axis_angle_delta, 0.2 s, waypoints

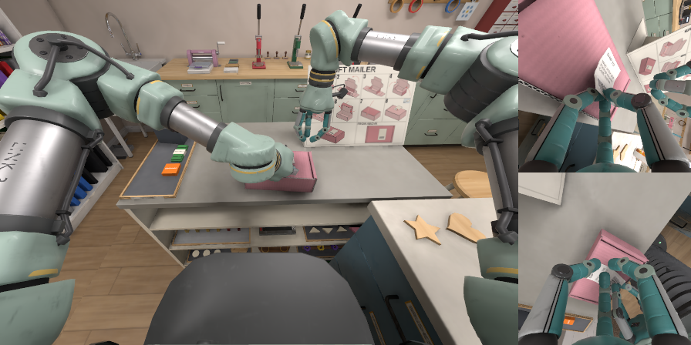R 563 -152 1000, -4 1 -100, -100 8 4, 14, tips 0 -15 147, 13 7 147, -13 7 146. L 490 -81 949, 64 -39 -66, 69 -6 72, 0, tips 0 9 146, 5 -2 146, -6 -3 146. Base. Head 0 45. Camera 108 -1 1299, 70 0 -71, 0 -100 0

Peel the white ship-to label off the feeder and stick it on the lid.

right position: -1.0 5.3 -2.2; rotation: 0.51 0.82 -0.26 0.2; gripper: 1.4; thumb: 0.0 0.0 0.0; index: 0.0 0.0 0.0; middle: 0.0 0.0 0.1
left position: -0.1 0.0 0.0; rotation: -0.32 -0.95 -0.07 0.3; gripper: 0.9; thumb: 0.0 -1.5 -0.9; index: -1.9 1.1 -1.4; middle: 1.8 1.0 -1.4
base: 0.0 -0.1 0.0
head: -0.3 -0.2
